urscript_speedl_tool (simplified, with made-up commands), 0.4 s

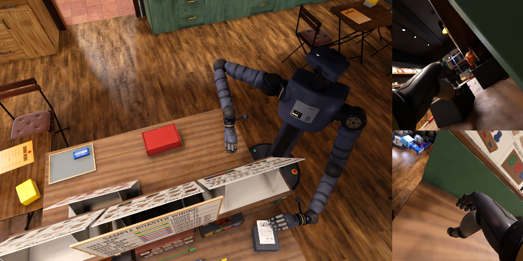R 209 1245 732, 1 100 -8, 11 -8 -99, 63, tips 15 8 125, 21 86 125, 4 86 126, -13 86 122, -27 88 109. L 387 1303 296, -87 47 -15, 46 88 9, 6, tips 15 -35 125, 21 -58 126, 4 -55 126, -13 -58 122, -27 -61 109. Base. Camera 1382, -1 82 57, 100 1 0

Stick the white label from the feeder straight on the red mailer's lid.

right: speedl(in_tool([0.000, 0.000, 0.000, 0.00, 0.00, 0.00]), a=5)
right: rq_move(87)
right: set_thumb([0.000, 0.000, 0.000])
right: set_index([0.000, 0.000, 0.000])
right: set_middle([0.000, 0.000, 0.000])
right: set_ring([0.000, 0.000, 0.000])
right: set_little([0.000, 0.000, 0.000])
left: speedl(in_tool([0.000, 0.000, 0.000, 0.00, 0.00, 0.00]), a=5)
left: rq_move(255)
left: set_thumb([0.000, -0.009, -0.004])
left: set_index([0.000, 0.004, -0.002])
left: set_middle([0.002, 0.006, -0.003])
left: set_ring([0.000, 0.020, 0.000])
left: set_little([0.000, 0.022, 0.000])
set_base([0.000, 0.000, 0.000])
